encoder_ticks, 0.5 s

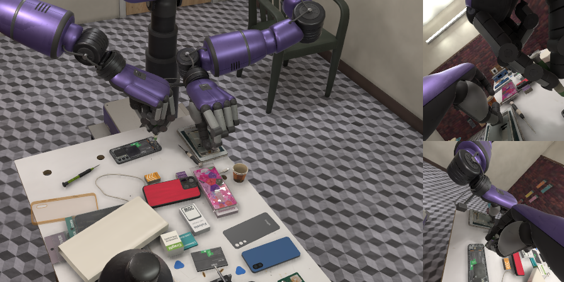R joints 114 70 -123 125 92 -30 -12, 621 -313 99, 8 7 -99, 49 87 10, 0, tips 28 71 217, 42 92 220, 10 90 218, -18 75 98, -39 73 89. L joints 78 1 -106 99 -4 -94 104, 764 -168 58, 62 -6 -78, -78 7 -62, 12, tips 29 -54 196, 30 -110 198, 11 -76 130, -17 -70 116, -37 -69 104. Torso joints 395. Camera 1810 -852 1126, -65 42 -64, 48 87 8
3341,2839,644,3465,3099,1701,1913,0,28,71,217,42,92,220,10,90,218,-18,75,98,-39,73,89,2936,2062,839,3179,2002,980,3234,12,29,-54,196,30,-110,198,11,-76,130,-17,-70,116,-37,-69,104,395

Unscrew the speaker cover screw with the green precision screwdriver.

3211,2807,795,3344,3417,1551,1433,0,28,80,214,40,86,217,10,86,217,-18,75,97,-38,73,89,2936,2061,837,3178,2002,980,3236,12,29,-54,196,30,-109,198,11,-76,130,-17,-71,116,-37,-68,103,397
